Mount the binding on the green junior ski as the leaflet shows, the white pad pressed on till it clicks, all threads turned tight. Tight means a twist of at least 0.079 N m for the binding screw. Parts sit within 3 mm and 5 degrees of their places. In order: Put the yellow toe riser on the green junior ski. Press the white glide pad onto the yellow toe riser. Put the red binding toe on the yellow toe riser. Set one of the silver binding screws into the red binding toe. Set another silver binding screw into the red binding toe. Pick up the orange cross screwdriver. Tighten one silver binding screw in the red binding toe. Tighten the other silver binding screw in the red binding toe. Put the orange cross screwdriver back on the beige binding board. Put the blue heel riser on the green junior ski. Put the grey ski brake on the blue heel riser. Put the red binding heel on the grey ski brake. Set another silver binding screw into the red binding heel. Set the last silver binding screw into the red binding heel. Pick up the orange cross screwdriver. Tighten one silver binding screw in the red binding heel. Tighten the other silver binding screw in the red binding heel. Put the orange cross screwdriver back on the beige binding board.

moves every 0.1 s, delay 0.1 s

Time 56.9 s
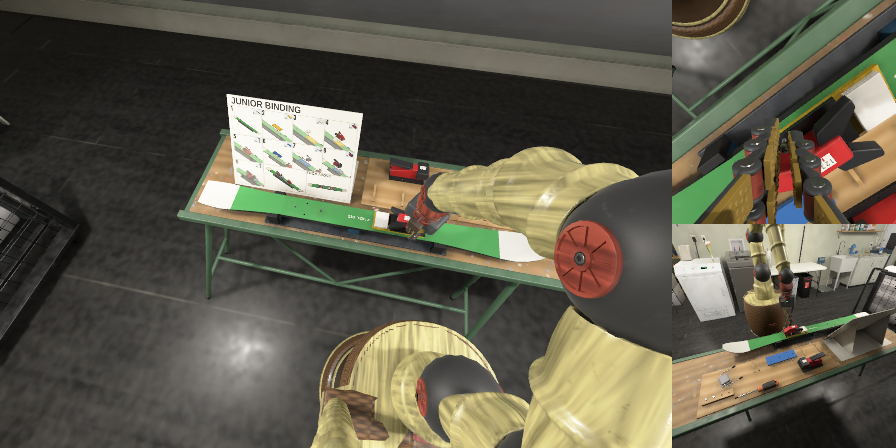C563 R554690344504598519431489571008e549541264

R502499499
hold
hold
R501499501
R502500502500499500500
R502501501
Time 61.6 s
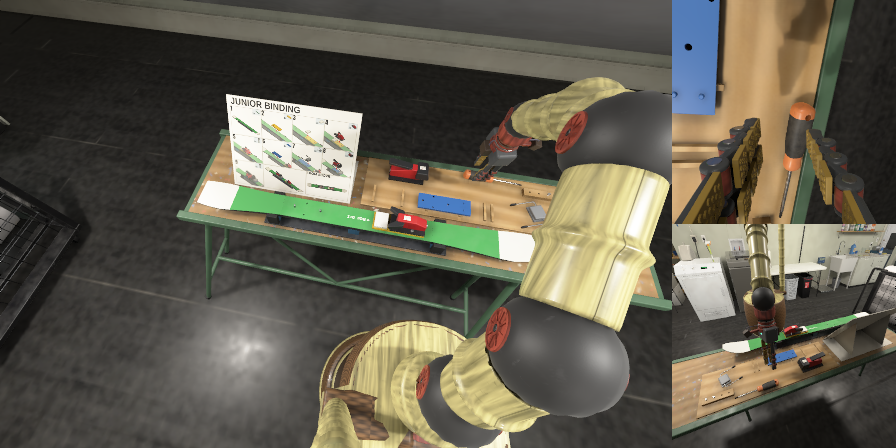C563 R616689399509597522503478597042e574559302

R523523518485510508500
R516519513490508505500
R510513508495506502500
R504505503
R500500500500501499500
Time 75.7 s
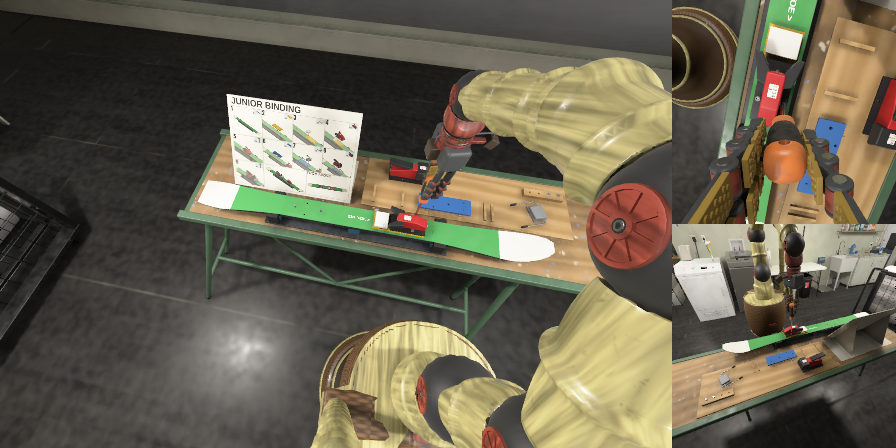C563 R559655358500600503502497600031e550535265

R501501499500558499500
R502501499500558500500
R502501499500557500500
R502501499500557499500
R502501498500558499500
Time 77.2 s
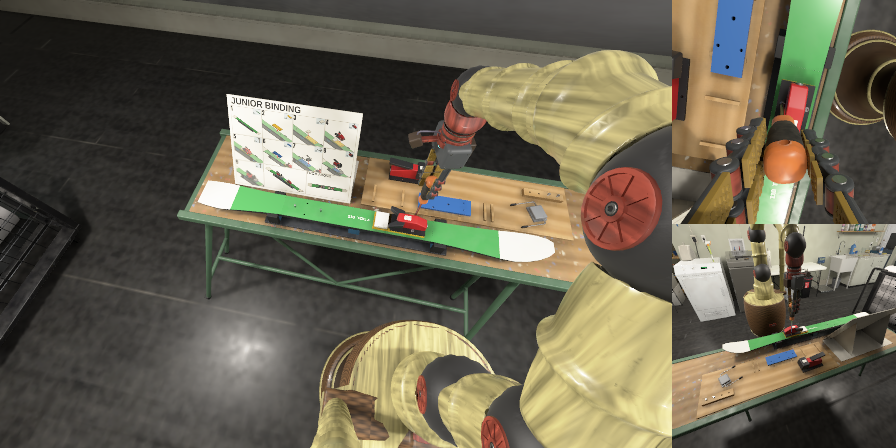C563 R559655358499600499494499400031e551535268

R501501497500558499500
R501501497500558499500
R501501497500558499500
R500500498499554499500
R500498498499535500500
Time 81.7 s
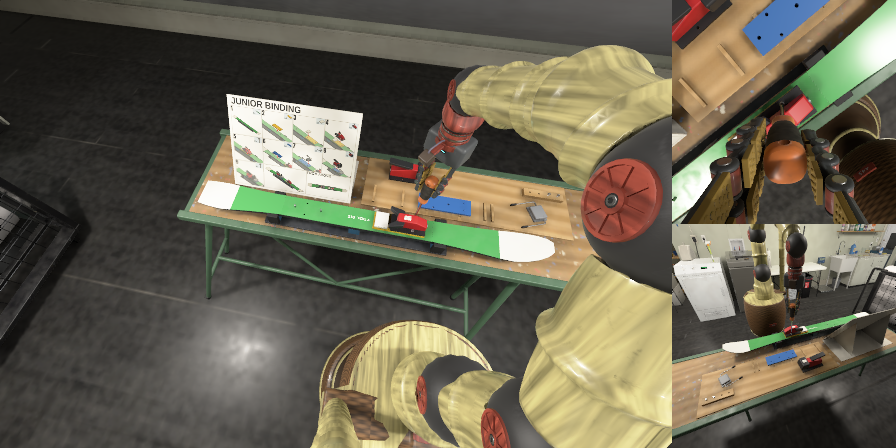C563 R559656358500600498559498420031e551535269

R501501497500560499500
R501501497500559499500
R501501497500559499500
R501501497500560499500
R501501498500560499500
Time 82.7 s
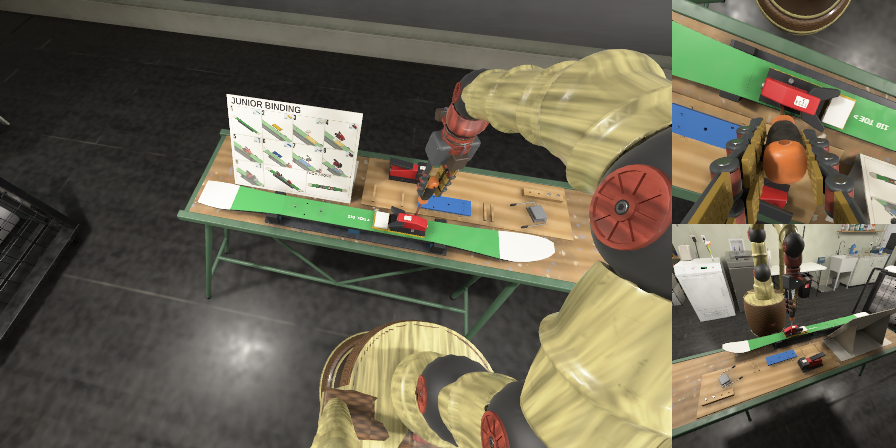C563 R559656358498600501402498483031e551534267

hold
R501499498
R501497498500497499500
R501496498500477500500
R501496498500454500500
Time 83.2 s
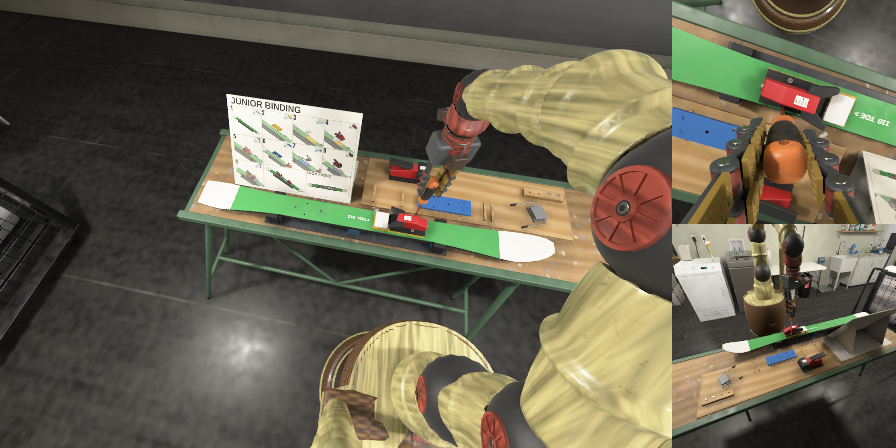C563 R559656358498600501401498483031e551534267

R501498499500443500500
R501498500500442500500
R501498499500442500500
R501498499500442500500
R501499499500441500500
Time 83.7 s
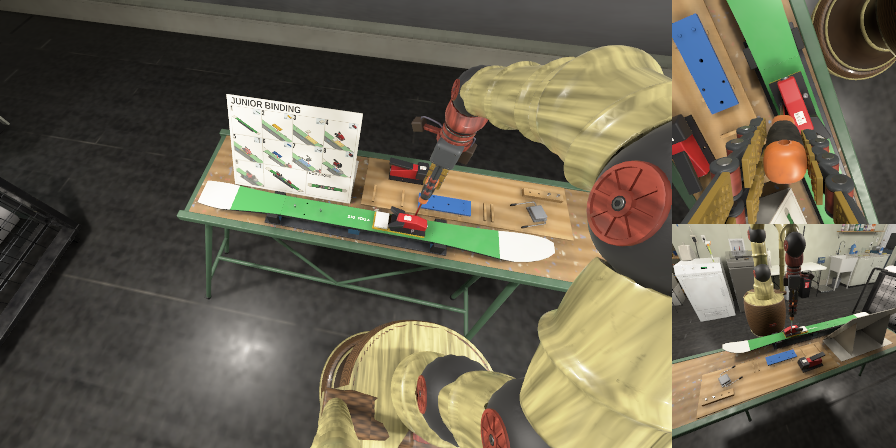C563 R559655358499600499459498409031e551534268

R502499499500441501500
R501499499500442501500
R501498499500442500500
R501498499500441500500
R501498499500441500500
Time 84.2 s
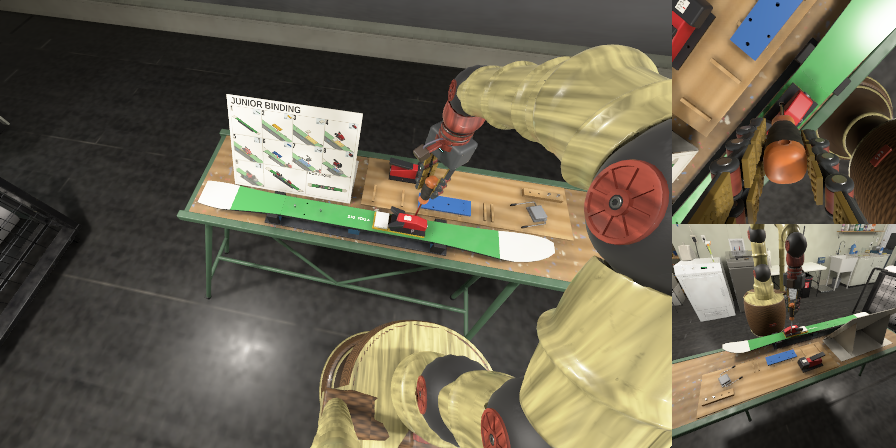C563 R559655358501600499561498421031e550534268

R501498499500442500500
R500498499500442500500
R500499499500441500500
R500499499500441500500
R501498498500442500500
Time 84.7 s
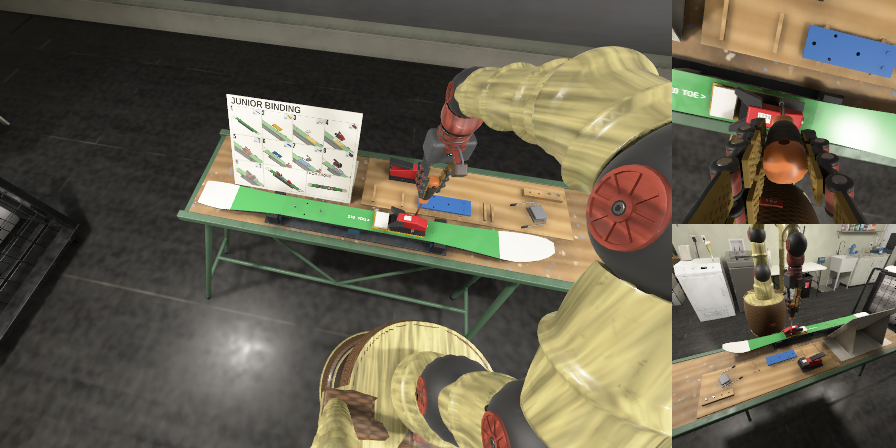C563 R559655358502600500598498518031e550534267

R501498498500442500500
R501498498500441500500
R500498498500441500500
R501498498500441500500
R501499498500445500500
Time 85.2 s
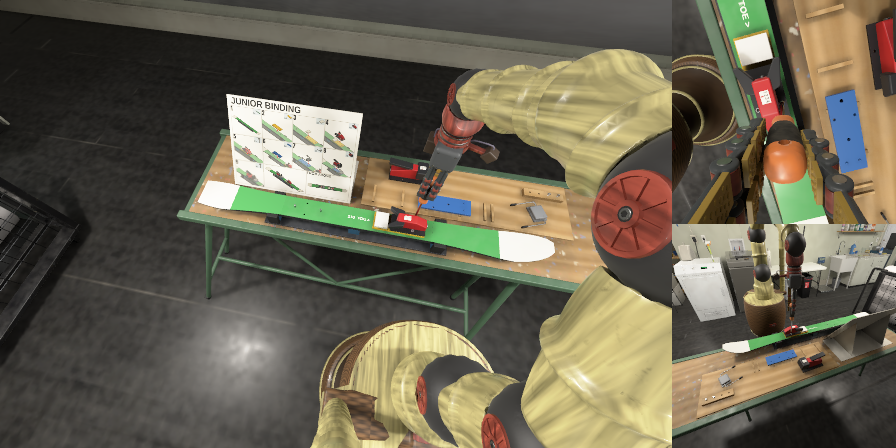C563 R559655358501600502530498595031e550533266

R501501498500466500500
R501503499500492500500
R501502499500522500500
R501501499500546500500
R501501499500557500500
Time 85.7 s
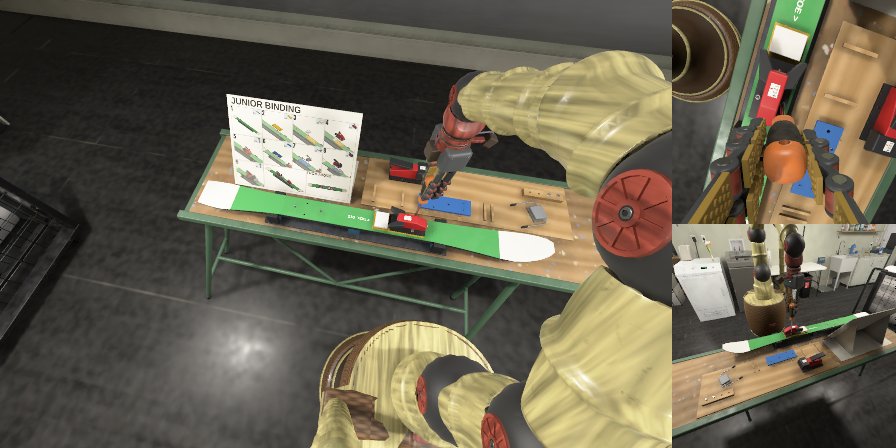C563 R559656358500600503492497600031e550533266

R501501499500559500500
R502501499500559500500
R502501499500560499500
R502501499500560499500
R502501499500559499500
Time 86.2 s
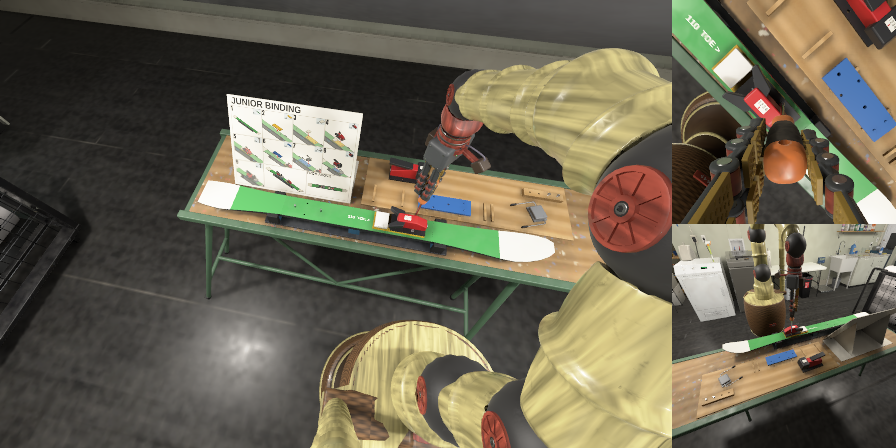C563 R559656358502600501583498555031e550534267

R502501498500559499500
R502501498500560499500
R502501498500560499500
R502501498500560499500
R502501498500560499500
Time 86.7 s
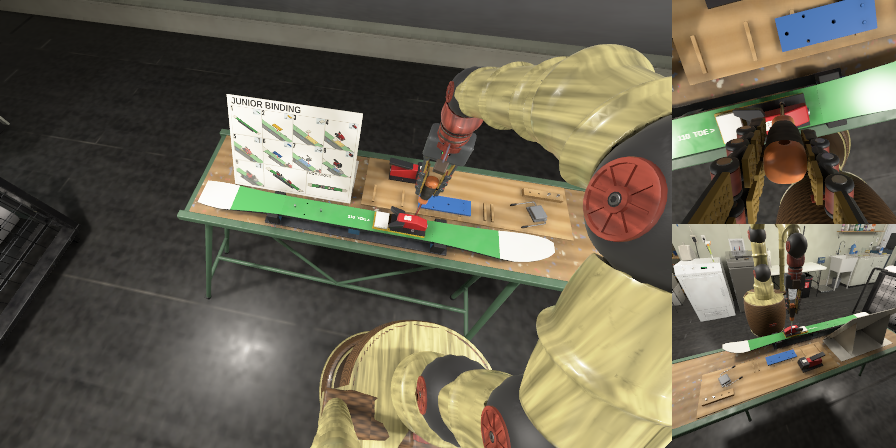C563 R559656359501600499588498452031e551534269

R502501497500559499500
R502501497500559499500
R501501497500560499500
R501501497500560499500
R501501498500560499500
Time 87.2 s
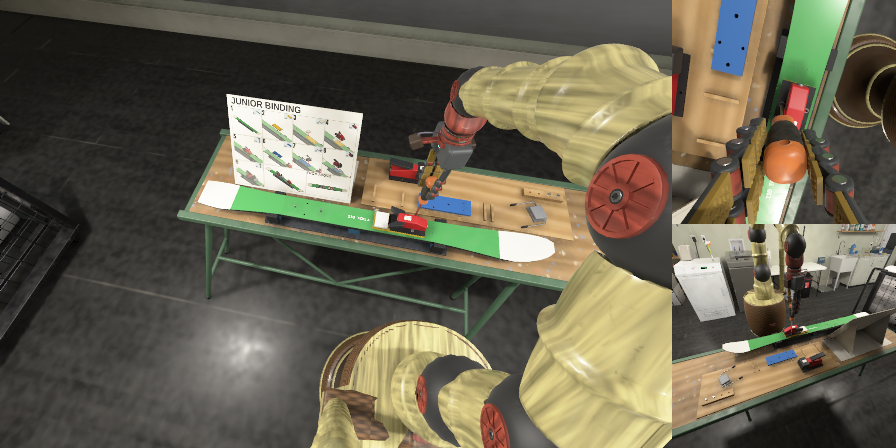C563 R559656358499600498509498400031e551534269

R501501498499559499500
R501501498499559499500
R501501497500560499500
R500501497500556499500
R500499498500536499500
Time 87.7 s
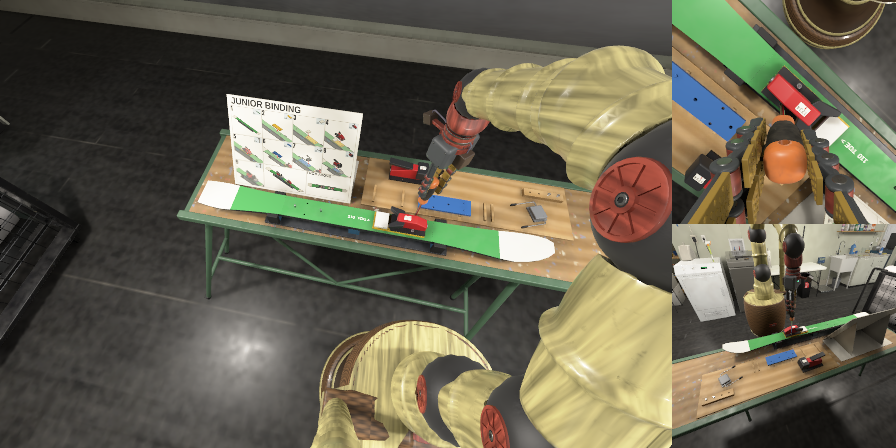C563 R559656358497600500416498446031e551534268

R501497498499510499500
R501496499499478500500
R502497499500454500500
R501498499500444500500
R501498498500442500500
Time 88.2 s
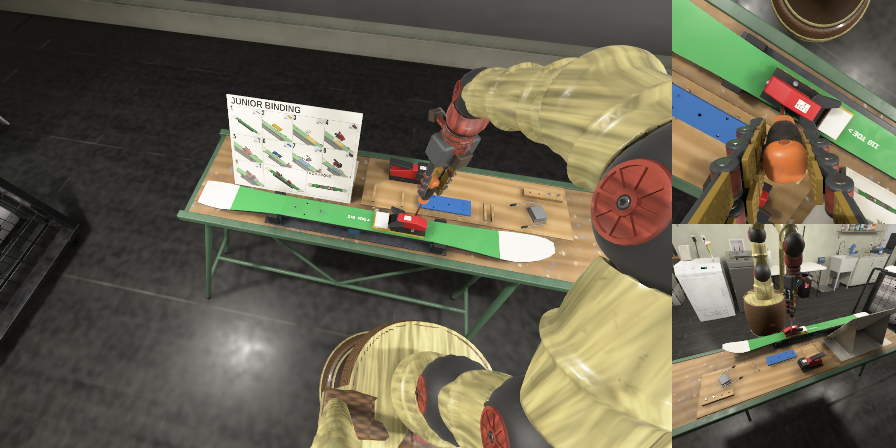C563 R559655358498600499412498452031e551534267

R501498499500441500500
R502498499500442501500
R502498499500442501500
R501499499500442500500
R500499499500441500500
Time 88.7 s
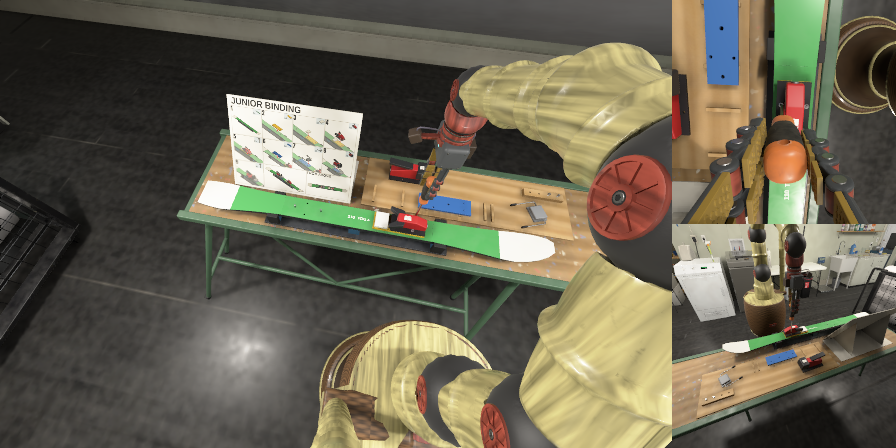C563 R559655358499600498501498400031e551534268

R501499499500441500500
R501498499500441500500
R501498499500442500500
R501498499500442500500
R501499499500441500500
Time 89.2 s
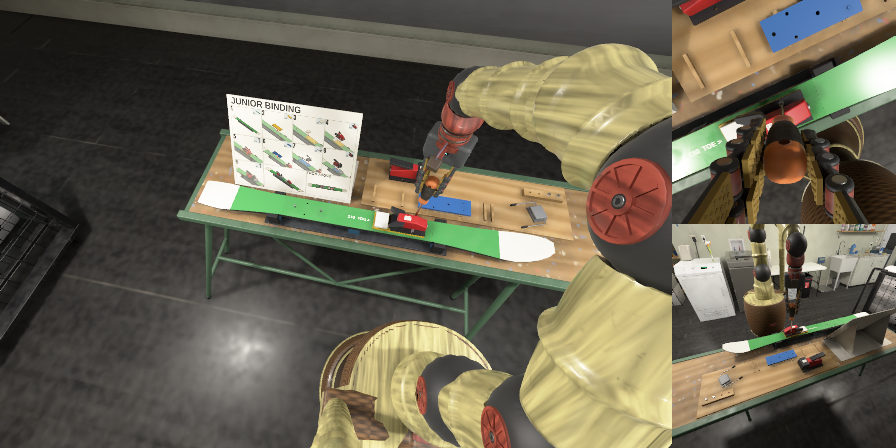C563 R559655358502600499583498445031e550534268

R500499499500441500500
R500499499500442500500
R500498498500442500500
R501498498500441500500
R501498498500441500500
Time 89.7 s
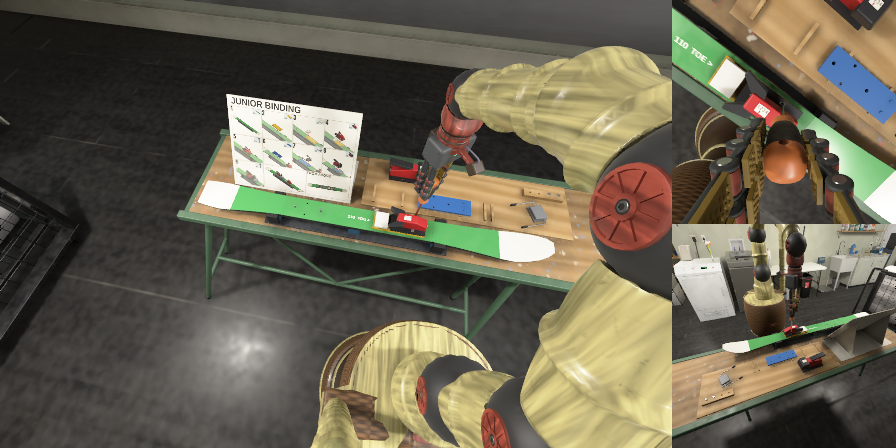C563 R559655358502600501588498548031e550533267

R501498499500442500500
R501498499500442500500
R501499498500445500500
R501499498501465500500
hold
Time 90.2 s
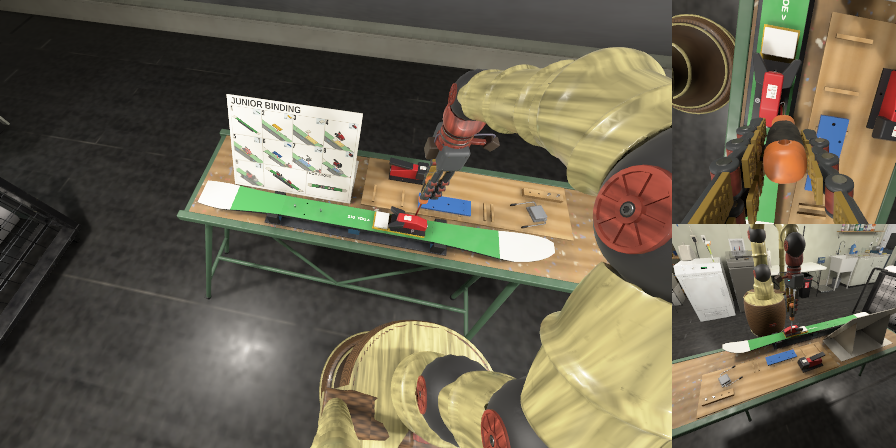C563 R559655358500600502499498600031e550533266

R501498498500498500500
hold
hold
R501500499
R501502499500504500500
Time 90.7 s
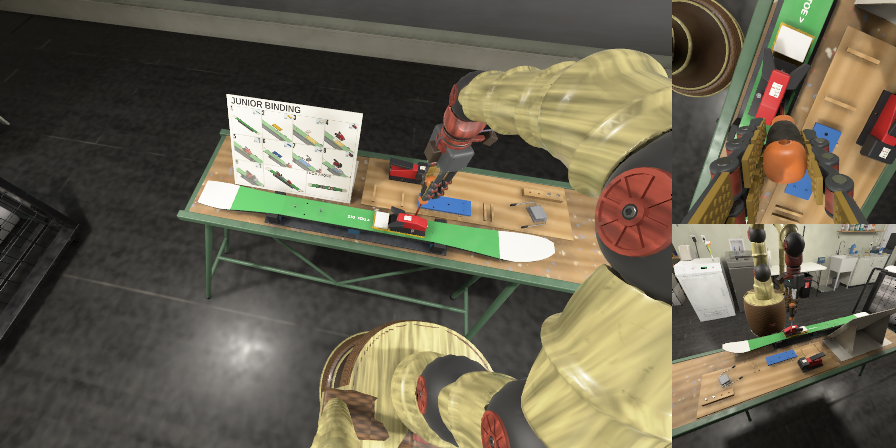C563 R559655358500600502478498598031e550533266

R501502499500524500500
R501501499500545499500
R501501499500556499500
R501501499500559500500
R502501499500560500500
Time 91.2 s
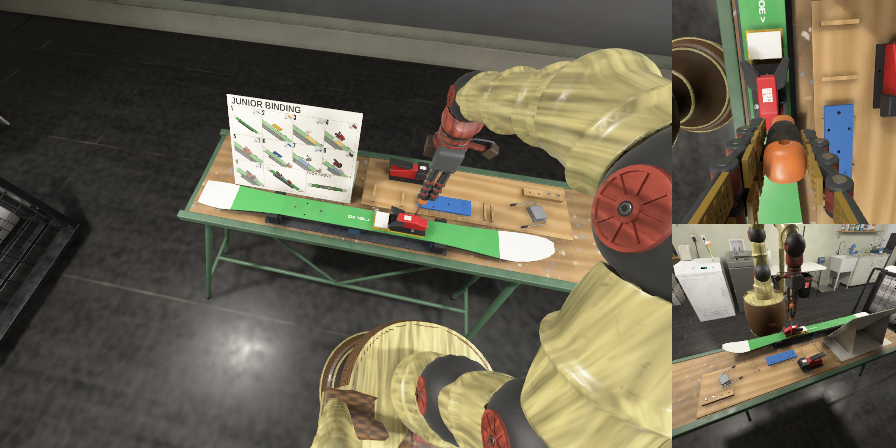C563 R559656358501600502522497598031e550533267

R502501499500559500500
R502501499500559499500
R502501499500559499500
R502501498500559499500
R502501498500559499500
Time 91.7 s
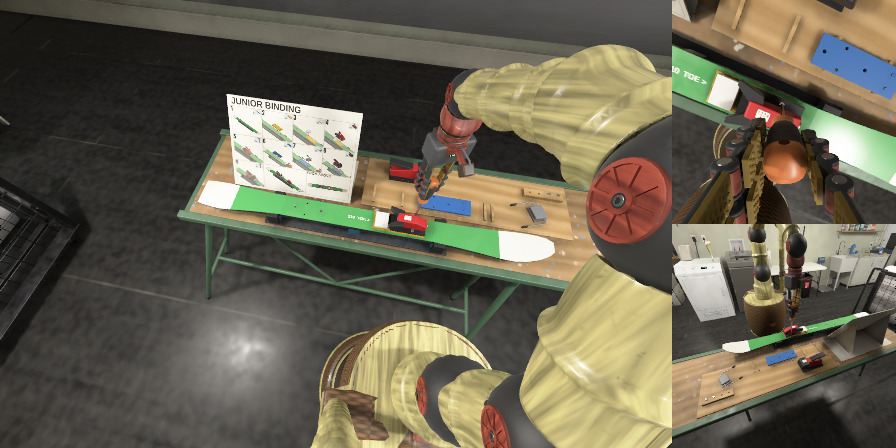C563 R559656359502600500599498515031e551534268

R502501498500559499500
R502501498500560499500
R502501497500560499500
R502501497500559499500
R501501497500559499500
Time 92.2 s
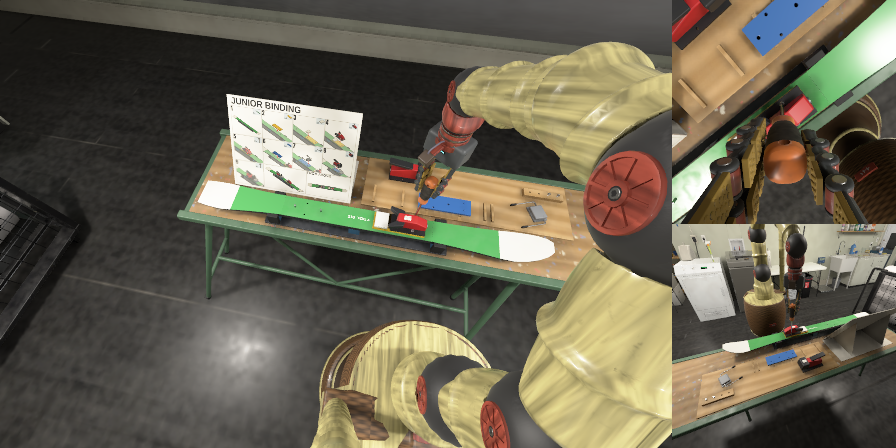C563 R559656358500600498559498419031e551534269

R501501497500559499500
R501501497500559499500
R501501498500559499500
R501501498499559499500
R501501498499559499500
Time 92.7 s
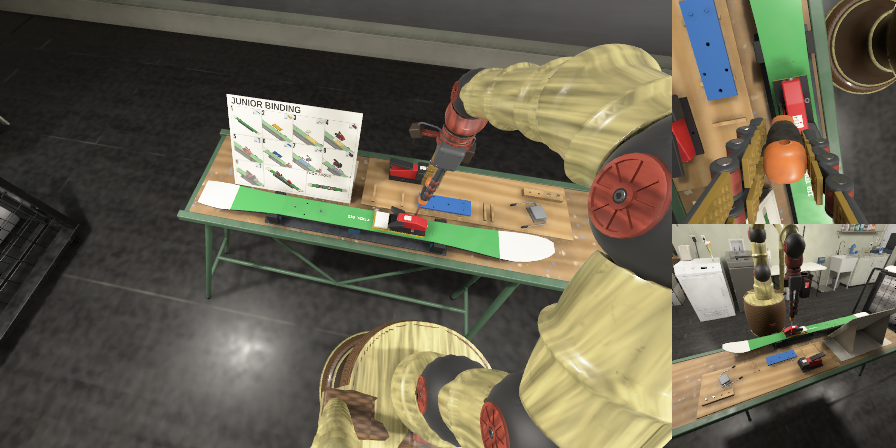C563 R559656358499600499466499406031e551534269

R501501497500560499500
R500501497500556499500
R500499498500535499500
R501497499499509499500
R501496499499478500500
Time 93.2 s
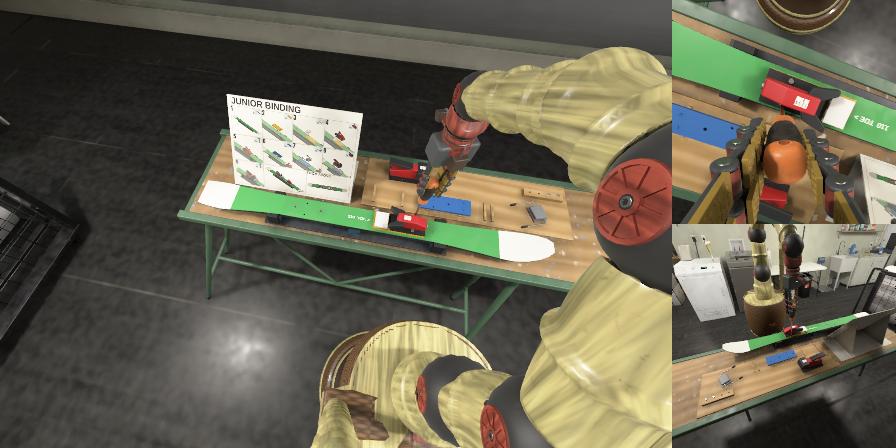C563 R559656358498600501402498480031e551533268

R502496498500455500500
R501497498500444500500
R501498499500442500500
R501499500500441500500
R502499500500441501500
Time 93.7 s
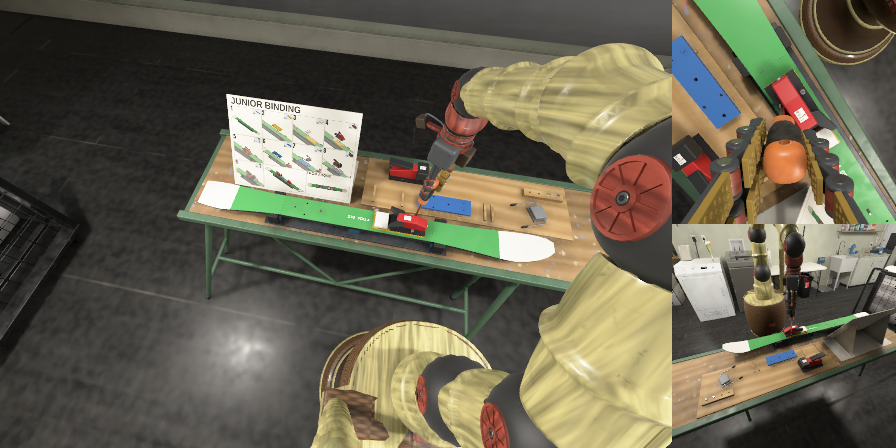C563 R559655358499600499440498420031e551533268

R502498499500442501500
R501498499500442500500
R500498498500442500500
R500499499500442500500
R501499499500441501500
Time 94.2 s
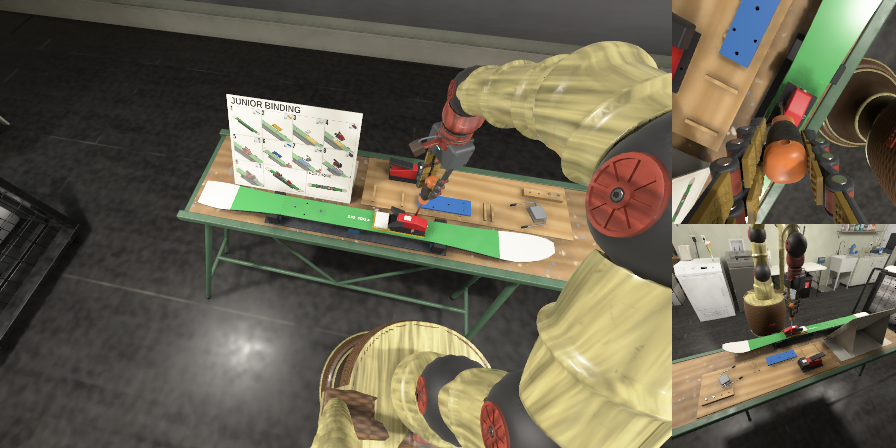C563 R559655358501600498543498410031e551534269

R501499499500441501500
R501498499500442500500
R501498499500442500500
R501498499500441500500
R500498498500441500500
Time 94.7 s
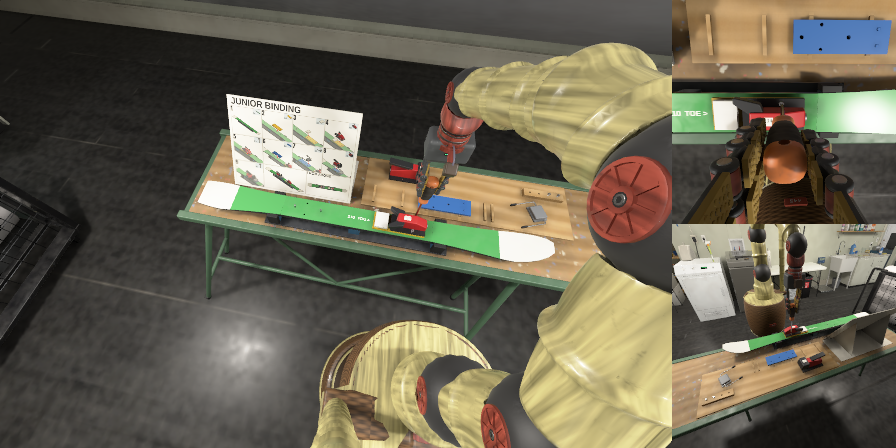C563 R559656358502600500600498496031e550533268

R500498498500441500500
R500498498500442500500
R501499499500442500500
R501499499501441500500
R501499498501441500500
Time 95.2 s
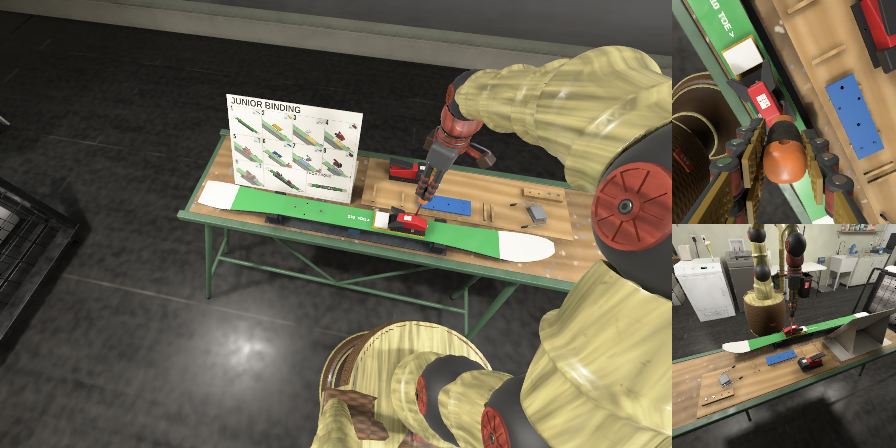C563 R559655358502600501559498580031e550533267

R501498497500446500500
R501500498500466500500
R501502499500491500500
R501502499500522500500
R501501499500546500500
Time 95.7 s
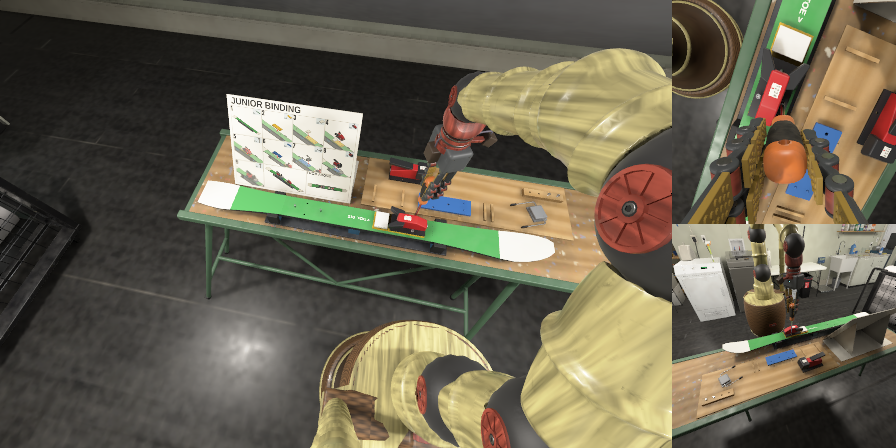C563 R559656358500600503481497598031e550533267

R501501499500557500500
R501501499500559500500
R502501499500559500500
R502501499500560500500
R502501499500560499500
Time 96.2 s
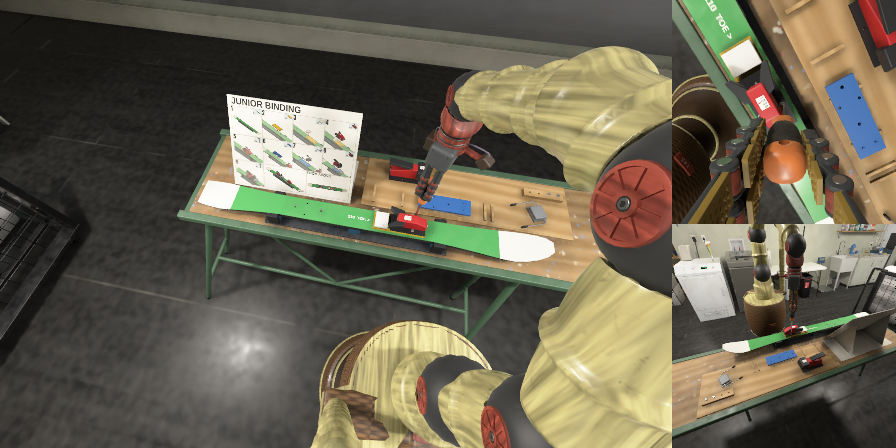C563 R559656358501600502561498579031e550533268

R502501499500559499500
R502501498500559499500
R502501498500560499500
R502501498500560499500
R502501498500560499500
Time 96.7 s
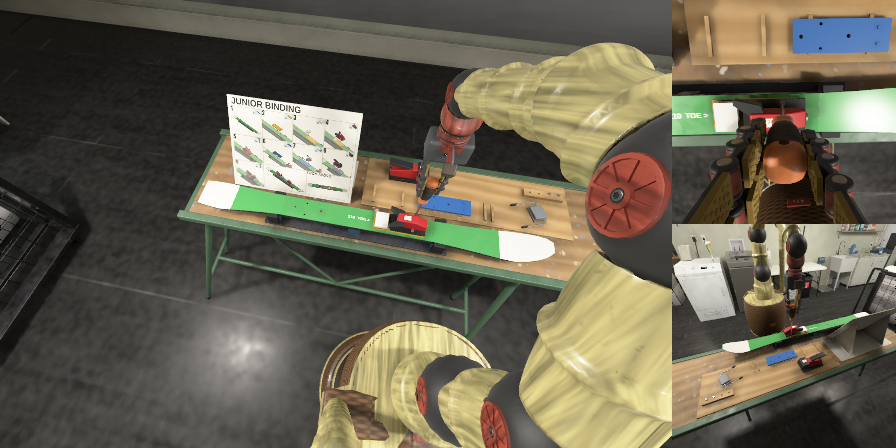C563 R559656358502600499598498483031e551533269

R502501497500559499500
R502501497500559499500
R502501497500560499500
R501501497500560499500
R501501498500560499500
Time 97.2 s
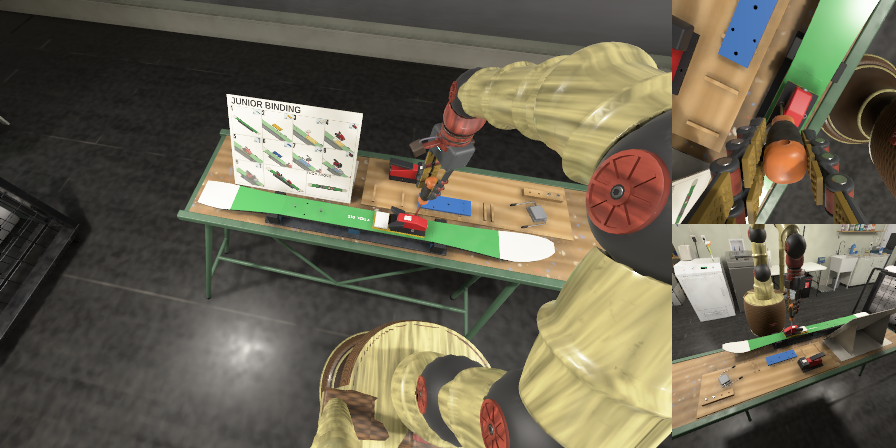C563 R559656358500600498531499405031e551534269

R501501498499560499500
R501501498499559499500
R501501497500559499500
R500501497500560499500
R500501498500556499500
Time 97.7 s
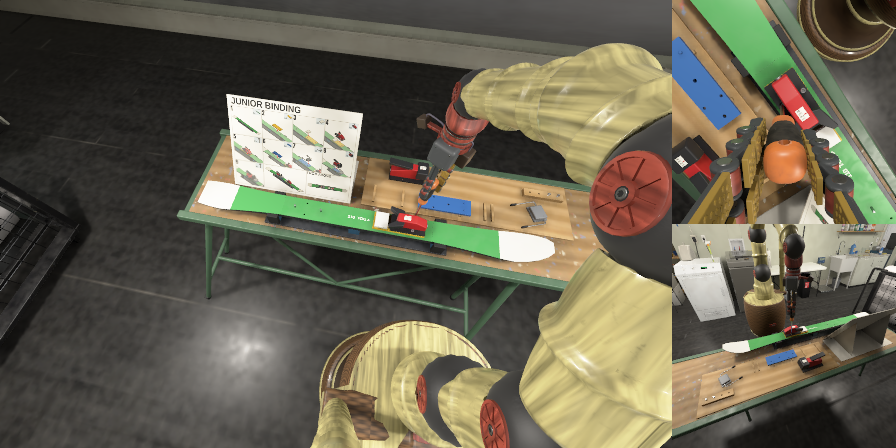C563 R559656358498600500423498437031e551533268

R500501498499535499500
R501501499499514500500
hold
R501501498
hold
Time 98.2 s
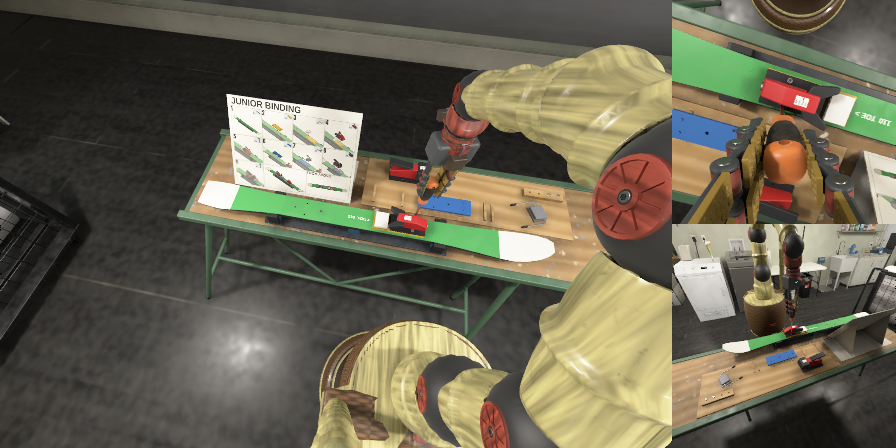C563 R559656358497600500401498485031e551533268

R501499497
R501497498500496499500
R501496498500478500500
R501496499500458500500
R501498499500448500500
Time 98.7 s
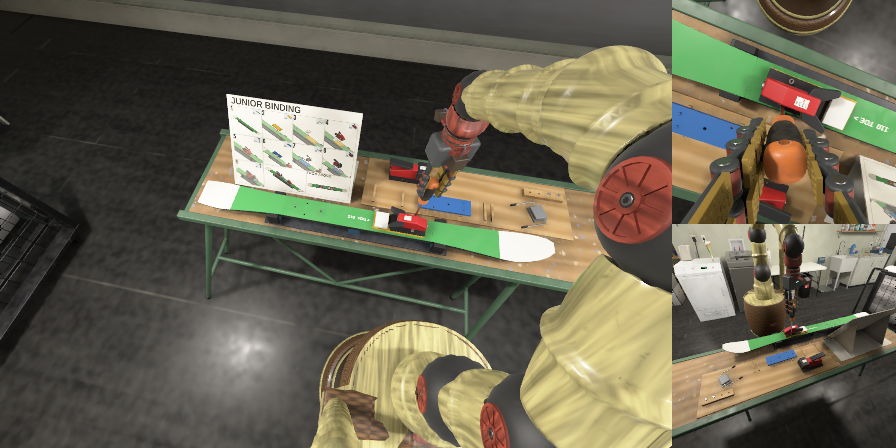C563 R559656358498600500404498472031e551533267

R501498499500446500500
R501498499500446500500
R501498499500446500500
R502499499500446500500
R502499499500446501500
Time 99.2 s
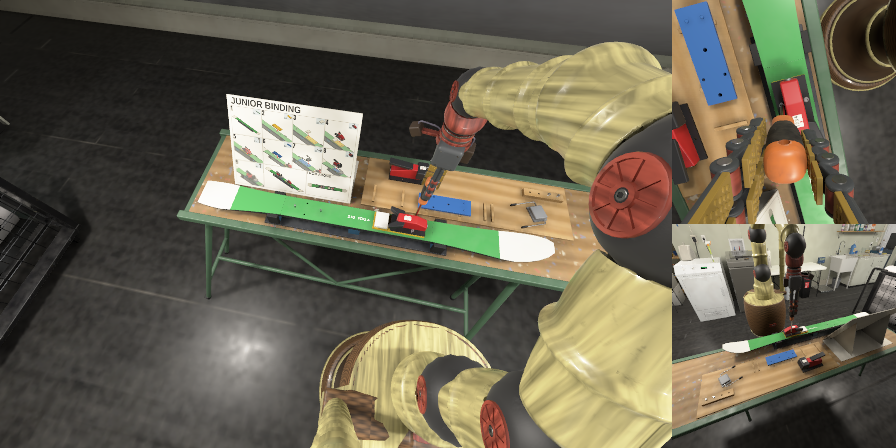C563 R559656358499600498471498404031e551533269

R501499499500446501500
R501499500500446500500
R501498500500446500500
R501498499500446500500
R501498498500446500500
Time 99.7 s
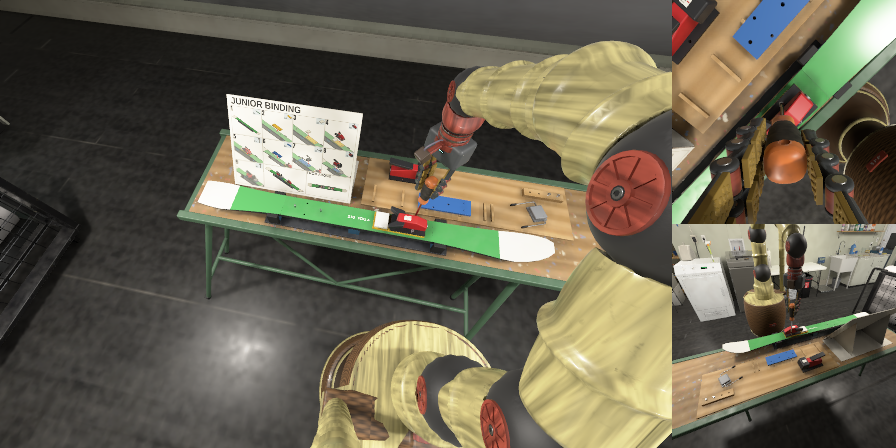C563 R559656358501600498557498418031e551533269

R500499498500446500500
R500499499500446500500
R500499499500450500500
R501500499500468500500
R501502499500492500500
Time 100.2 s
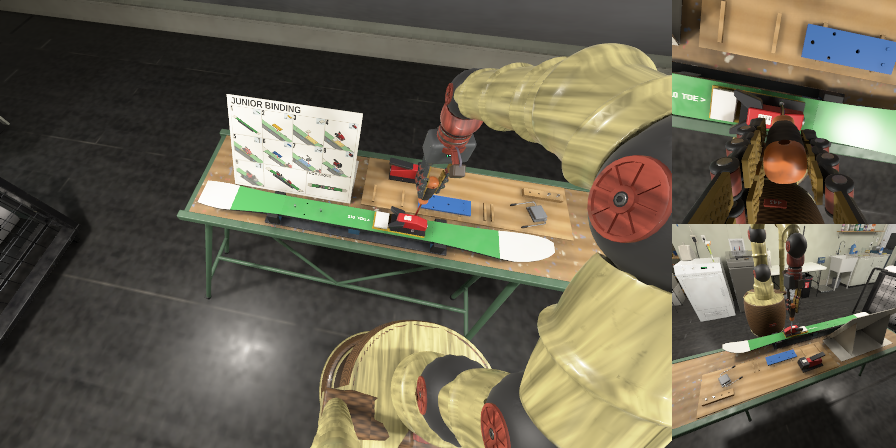C563 R559656358502600500599498511031e550533268

R502502498500519499500
R502501498500539499500
R502501498500549499500
R502501499500551499500
R502501498500551499500
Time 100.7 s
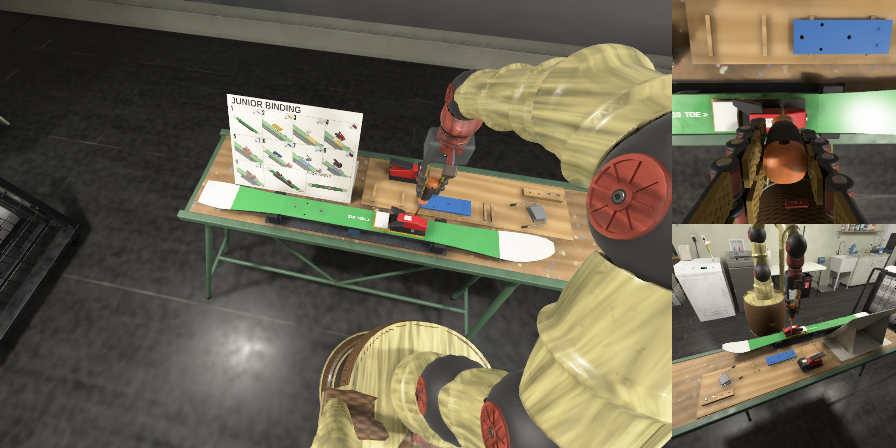C563 R559656358502600500597498475031e551533269

R502501498500551499500
R502501498500551499500
R502501498500551499500
R502501497500552499500
R501501497500552499500
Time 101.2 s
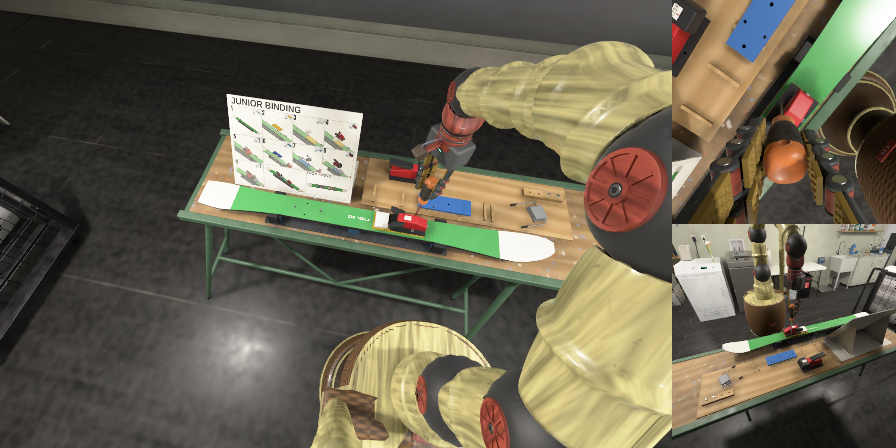C563 R559656358500600498538498408031e551534270

R501501497500551499500
R501501497500548499500
R501501498500532499500
hold
hold
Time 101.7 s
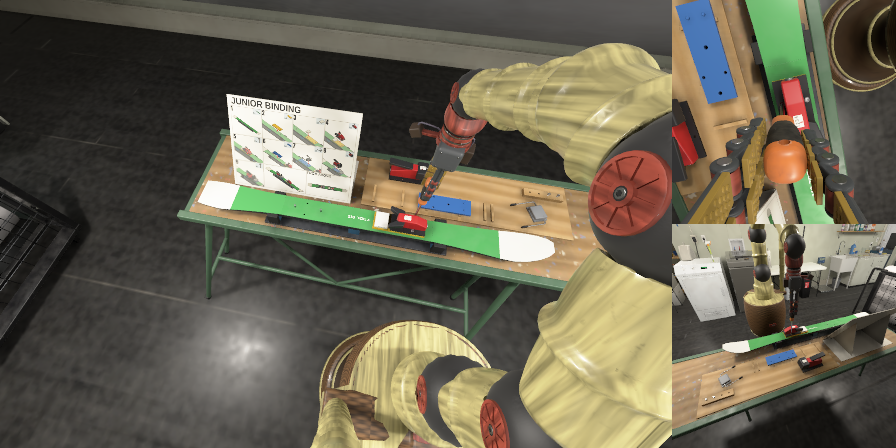C563 R559656358499600499463499407031e551533269

R502501498499503500500
hold
hold
R501497498500500499500
R501492498500496499500
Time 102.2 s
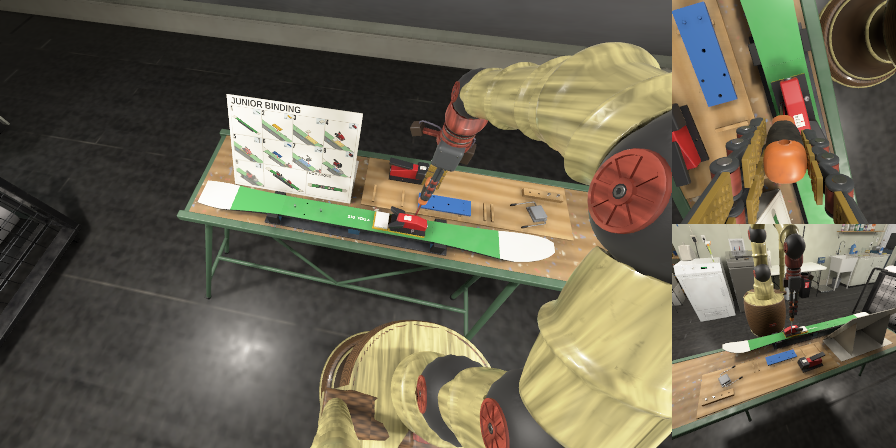C563 R559656358498600499459498409031e551533269

R501485500500490499500
R502479501500483500500
R501478501500474500500
R501479501500466500500
R500484498500457501500
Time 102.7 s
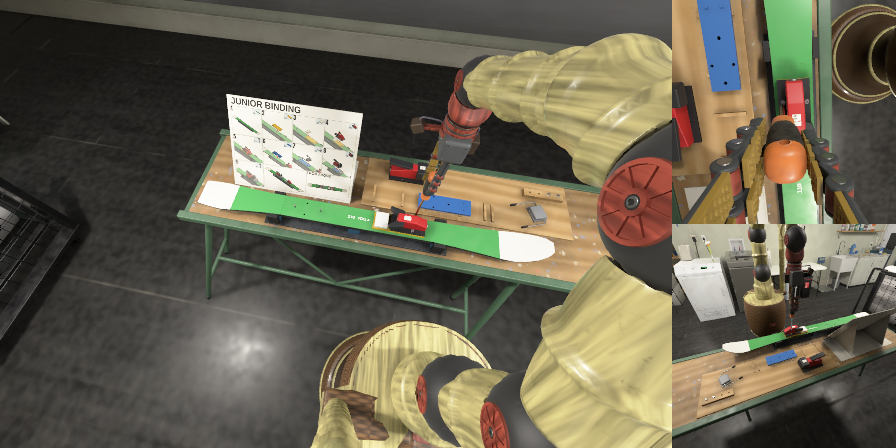C563 R559651358499600499477499403031e551532266

R500490495500450501500
R500493492501447501500
R499494491501445501500
R499496489500445501500
R499496490500445500500
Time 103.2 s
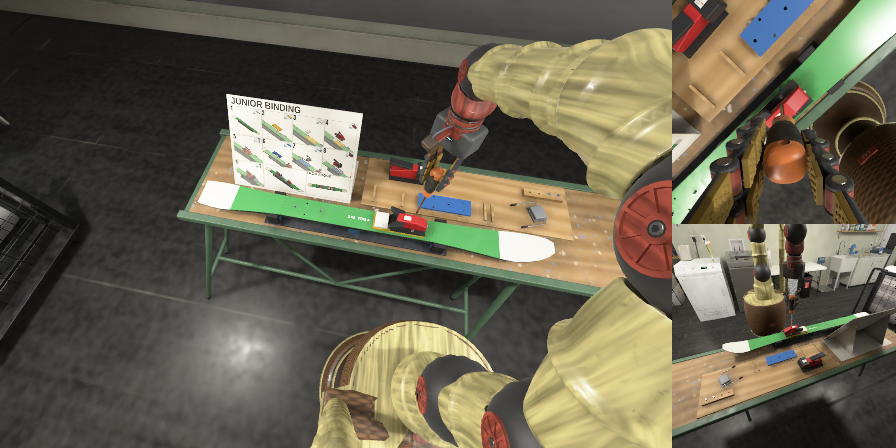C563 R559645357500600500560500420031e550531262

R499497490501444500500
R499497490501444501500
R499497489500444501500
R499497490500444500500
R499499490501445499500
